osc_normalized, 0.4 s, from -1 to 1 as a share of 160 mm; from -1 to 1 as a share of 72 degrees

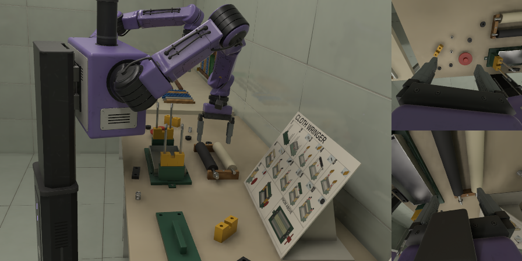R 414 -83 120, -9 -13 -99, 95 -31 -5, 94. L 480 300 302, 0 0 -100, -51 -86 0, 89. Base. Camera -276 -1257 605, 44 84 -32, 90 -44 8

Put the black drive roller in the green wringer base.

[0.021, 0.188, 0.092, 0.061, -0.045, 0.019, -1.00, 0.000, 0.000, 0.000, 0.000, 0.000, 0.000, -0.89, 0.000, 0.000, 0.000]
